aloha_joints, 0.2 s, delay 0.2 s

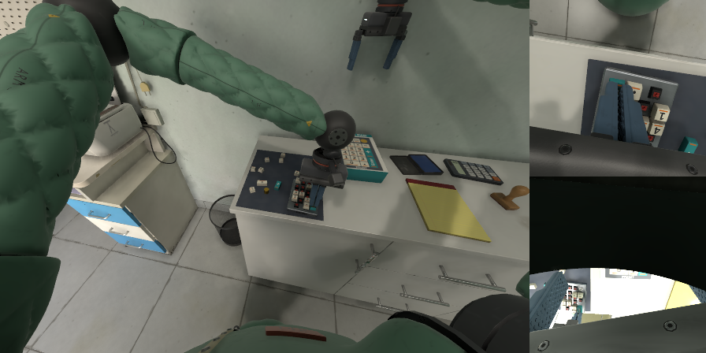R joints 131 57 -114 98 -68 98 -142, 741 -406 326, 0 0 -100, 0 -100 0, 110. L joints 111 5 -106 118 -65 70 82, 440 -190 56, -19 8 -98, 37 93 1, 3. Torso joints 464. Camera 143 -14 466, 71 -7 -70, -11 -99 0
[1.936, 0.087, -1.843, 2.064, -1.134, 1.225, 1.435, 0.03, 2.290, 0.997, -1.988, 1.715, -1.180, 1.715, -2.476, 1.00, 0.464]

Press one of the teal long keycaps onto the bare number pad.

[1.918, 0.079, -1.864, 2.062, -1.159, 1.209, 1.440, 0.06, 2.289, 0.997, -1.988, 1.713, -1.180, 1.715, -2.477, 1.00, 0.464]
